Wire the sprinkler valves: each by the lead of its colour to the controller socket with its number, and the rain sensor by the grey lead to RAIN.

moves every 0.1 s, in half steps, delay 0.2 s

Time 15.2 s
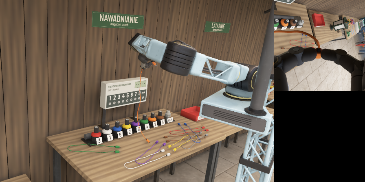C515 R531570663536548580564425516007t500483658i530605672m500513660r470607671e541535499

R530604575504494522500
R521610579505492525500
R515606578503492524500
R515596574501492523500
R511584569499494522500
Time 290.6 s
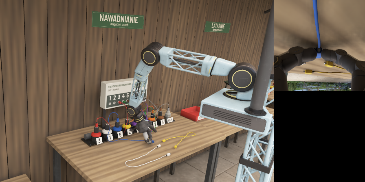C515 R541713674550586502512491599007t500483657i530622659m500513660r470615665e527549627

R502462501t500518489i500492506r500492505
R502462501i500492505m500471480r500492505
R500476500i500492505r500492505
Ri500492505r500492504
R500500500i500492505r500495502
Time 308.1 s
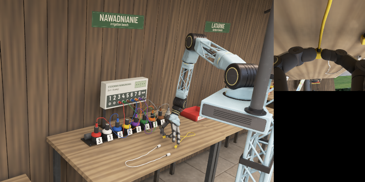C515 R567706682466586462565492424007t500482657i530611668m500513659r470611667e601532688

Ri500510491
Rr500507494
hold
hold
hold
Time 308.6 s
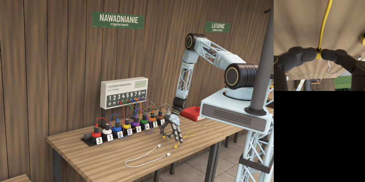C515 R567706682466586462565492424007t500482657i530626656m500513659r470625656e601532688

R500474500504496500500
R497446501509490500500
R482424504516482500500
R465422506522476501500
R444428511530468500500
R432436516534466500500
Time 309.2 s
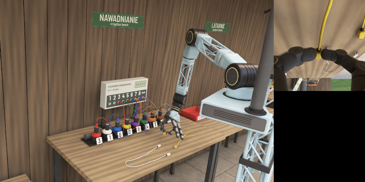C515 R565695682469589467571498430007t500482657i530626656m500513659r470626656e598518682

R418442517540462501500
R412446521546458502500
R407450521552456500500
R404454523558454502500
R403460521563454502500
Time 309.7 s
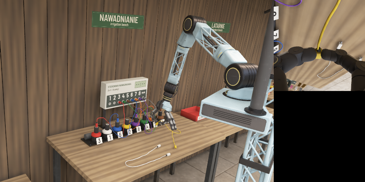C515 R547680687475596490590519460007t500482657i530626655m500513659r470626656e589501670

R405464524566458499500e483492484
R408468524567462497500e454504476
R403474521569464498500e432518470
R409480517567468497500e419532468
R417486519564472495500e409544463
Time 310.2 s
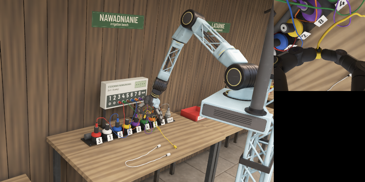C515 R523670694472591532596526509007t500482657i530626655m500513659r470626656e581499664

R423492520559478495500e404550458
R428500520555482495500e405560456
R436510523549486497500e411570462
R448520522545488497500
R461534522535492498500
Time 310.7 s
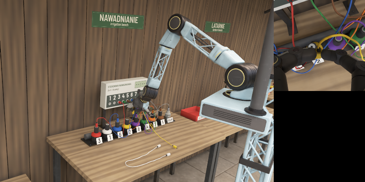C515 R504666699465569563592511539007t500482657i530626655m500513659r470626656e563508656

R474542518526496498500
R491532513514498499500
R499516506
hold
hold
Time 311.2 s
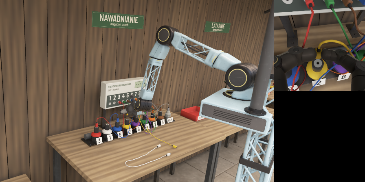C515 R494673704461551577589497546007t500482657i530626655m500513659r470626656e549525651

hold
hold
hold
R502500501
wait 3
R504510493502500501500
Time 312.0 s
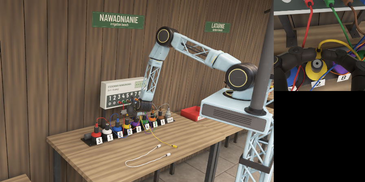C515 R495673704461551577589497546007t500482657i530626655m500513659r470626656e549525651

R505518487
R504520488
R500512496
hold
hold
hold
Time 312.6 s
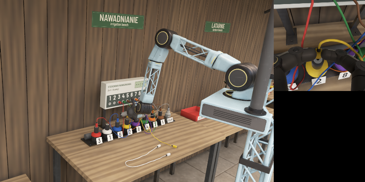C515 R495677702461550577589497546007t500482657i530626655m500513659r470626656e548529651

hold
R502500501
R502504501
R502508501
R500510500
R500510500
R500510500
R500512500
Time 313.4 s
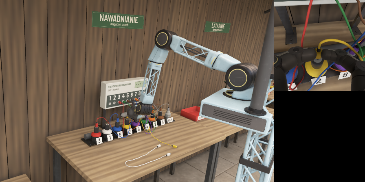C515 R495678703461550577589497546007t500482657i530626655m500513659r470626656e547530651

R500514500
R500516500
R500518500
R500520500
hold
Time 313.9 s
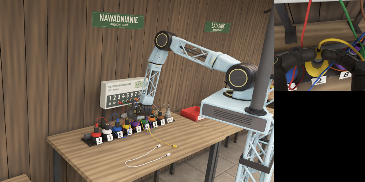C515 R495680703461550577589497546007t500483657i530626655m500513659r470626656e547532652

hold
hold
R500506500t500499501i500499501m500493497r500499501
R502504501t500495501m500508501
R499502502502500501500t500490502m500513501
R499502502t500490501m500514501
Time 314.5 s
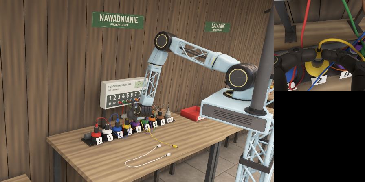C515 R496681703461550577589498546008t500481657i530625656m500513659r470625656e547532652

Rt500494500m500506500
Rt500499499m500500501
R501498498m500498500
R504494493t500502500m500498500
R512486477
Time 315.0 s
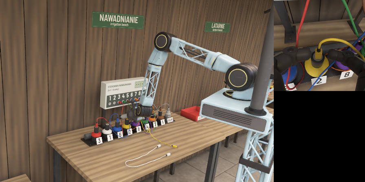C515 R496681703461549578589498546028t500473658i530625656m500525660r470625657e547533652

R522480462498500499500
R540482451495500497500
R555488448490498493500
R564496452480494487500
R566504461471492482500
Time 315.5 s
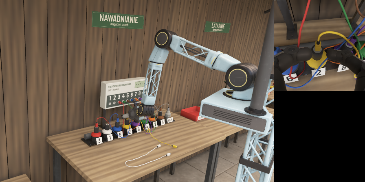C515 R502678695461552576589497546026t500475658i530625656m500524660r470625657e548526651

R572508468464490478500
R576512468458488473500
R586516466453486468500e555428511
R591520465451484465500e552436509
R595522467450482462500e544450507
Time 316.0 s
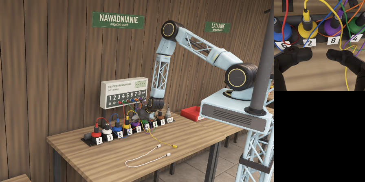C515 R519680685468576556584496554026t500475658i530625656m500524660r470625657e560511655

R593522470451480460500e521464495
R593524470451480460500
R593528466453480457500
R596528465456480456500
R601532463459480453500
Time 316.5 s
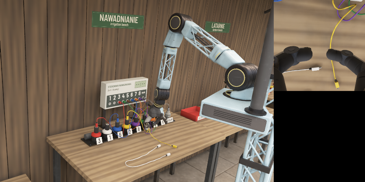C515 R544686676490598517572495569025t500475658i530625656m500524660r470625657e563504653

R605536465464480453500
R600540465469480456500e421582460
R592544467474482459500e431590468
R581550471480484462500e438598472
R561556478486486467500e444600473
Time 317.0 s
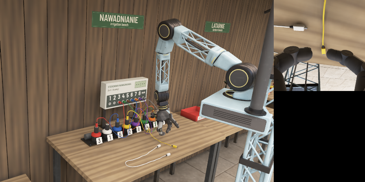C515 R569695666526596487558495582025t500475658i530625656m500524660r470625657e545520644

R536558488492490477500e457592479
R514552496496494486500e468576483
R503532499
R500510500499498497500
hold
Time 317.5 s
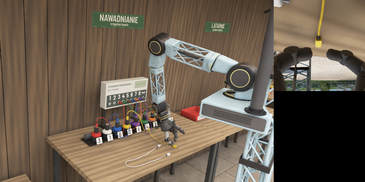C515 R581708662546587482549492587025t500475658i530625656m500524660r470625657e536539640

hold
hold
hold
R498500499
hold
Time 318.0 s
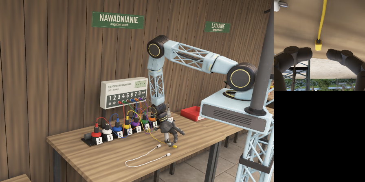C515 R581708662547586482549492587025t500475658i530625656m500524660r470625657e536539639

hold
hold
R499514502
R498526504499502502500
R499526502
R502516501
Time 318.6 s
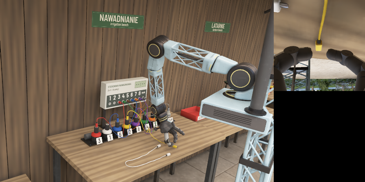C515 R580710662547586482549492587025t500475658i530625656m500524660r470625657e536542640

R500508500500500500500
hold
hold
hold
hold
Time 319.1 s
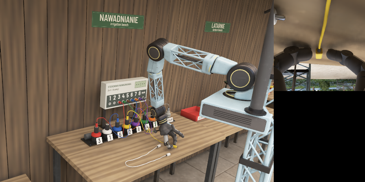C515 R580713662547586481549492587025t500475658i530625656m500524660r470625657e536544641

Rt500502500m500496500
Rt500504500m500495500
R502498501m500495500
Rt500504500m500495500
Rt500503500m500495500
Rt500503500m500495500
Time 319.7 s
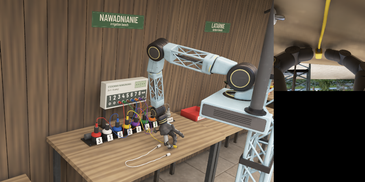C515 R580713663547586481549492587017t500478658i530625656m500519660r470625657e536544641

Rt500504500m500495500
Rt500501500m500499500
Rt500505496i500497503m500490494r500497503
Rt500512492i500494505m500480486r500494505
Rt500517489i500493506m500473480r500493506
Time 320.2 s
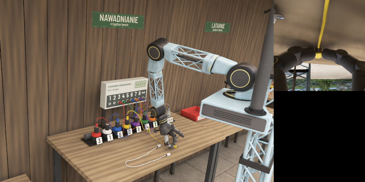C515 R580713663547586481549492587009t500481658i530624657m500514660r470624657e536544641

Rt500516490i500492506m500474482r500492506
Rt500517490i500492506m500473482r500492506
Ri500492506r500492506
Ri500492506r500492505
Rr500492505
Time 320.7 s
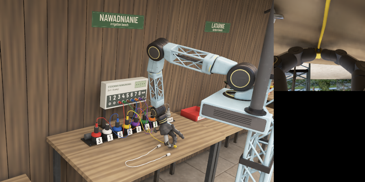C515 R580713663547587482549492587007t500482657i530618662m500512659r470612666e536544641

R499502497i500492506r500492505
Rr500492505
Rr500491504
hold
Ri500492506r500495502
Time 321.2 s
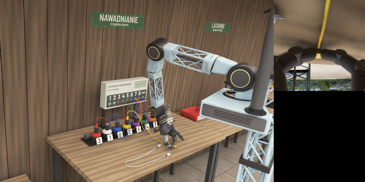C515 R580713663547587482549491587007t500482657i530617663m500512659r470601673e536544640

hold
R501498498
R501490498
R501476498
R501460498i500492505
R500462500i500492505
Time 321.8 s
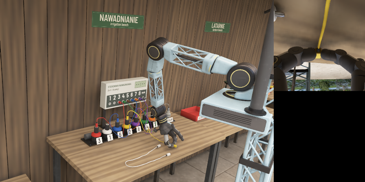C515 R580711663547587482549492587007t500482657i530611668m500512659r470595676e536541640

R500478500i500493504
R500494500i500494503
hold
Ri500496502
Ri500495502
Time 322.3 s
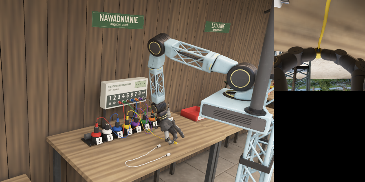C515 R580706663546587481549492587007t500482657i530601674m500512659r470595676e537536639

hold
Ri500509495r500509496
Ri500517490r500517490
Ri500517490r500517490
Ri500516489r500516489
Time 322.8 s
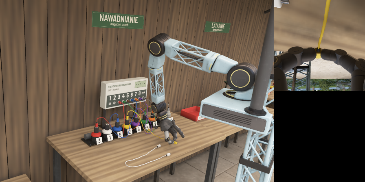C515 R580706663547586481549492587007t500482657i530606671m500512659r470603672e537537639

Ri500514489r500513490
Ri500510491r500511492
hold
Rr500505496
hold
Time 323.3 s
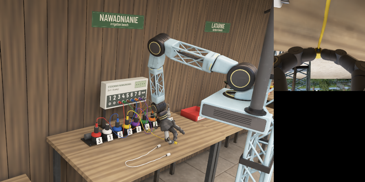C515 R580706663547586481549492587007t500482657i530625656m500512659r470624657e537537639

hold
R500474500498494504500
R497448501496484507500
R486430504496474512500
R473430508493466512500
R454432514492456514500
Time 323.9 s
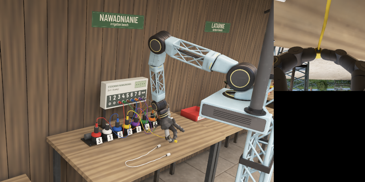C515 R580699663545588483543495590007t500482657i530626655m500512659r470626655e539527638

R441436521492450516500
R430440524492444519500
R422442527492438519500
R414444529493430517500
R411444532494424515500
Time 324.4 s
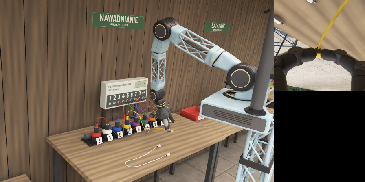C515 R566683667536593495502505600007t500482657i530626655m500512659r470626655e544507633

R409446531498422512500
R411450532502422510500
R410456529502422508500
R410458529504422505500
R411460532506422501500
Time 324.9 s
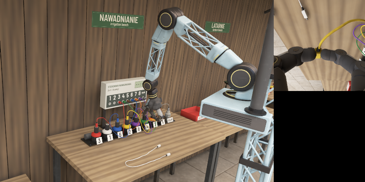C515 R543669675524596513439504579007t500482657i530626655m500512659r470626655e548495626

R409464531510422498500
R406466532512422495500
R405468533513422493500
R402472536516422491500
R402476536517424489500
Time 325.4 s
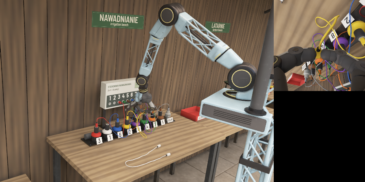C515 R519660683509595531402503521007t500482657i530626655m500512659r470626655e546492619

R400482535521430486500
R404484540522436484500
R410494541522442484500
R417502542519448485500
R432518543518456487500
